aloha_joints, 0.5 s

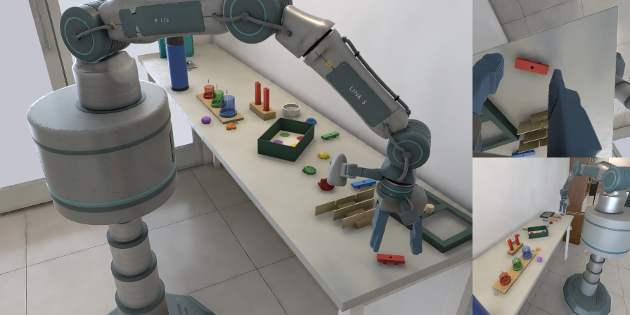R joints 43 75 58 -2 52 -104, 525 -478 52, -8 4 -100, -88 47 9, 67. Torso joints 377. Base. Camera 35 -1042 685, 25 82 -51, 95 -31 -4
[0.759, 1.310, 1.005, -0.036, 0.909, -1.816, 0.74, 0.377, 0.000, 0.000, 0.000]

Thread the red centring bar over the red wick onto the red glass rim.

[0.758, 1.382, 0.951, -0.037, 0.889, -1.815, 0.74, 0.377, 0.000, 0.000, 0.000]
